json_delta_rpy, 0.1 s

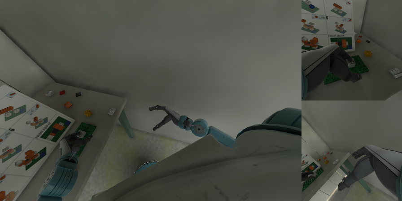R 354 -140 77, 24 91 -34, 96 -27 -5, 96, tips 15 -12 123, 21 106 124, 4 106 125. L 434 211 40, 56 -47 -68, -65 -76 -1, 36, tips 16 -13 125, 13 -83 126, 6 -43 74. Base. Camera 151 -31 558, 53 -25 -81, -43 -90 0

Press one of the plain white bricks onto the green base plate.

{"left": {"position": {"x": -0.3, "y": -1.1, "z": -1.0}, "grip": 0.38}}
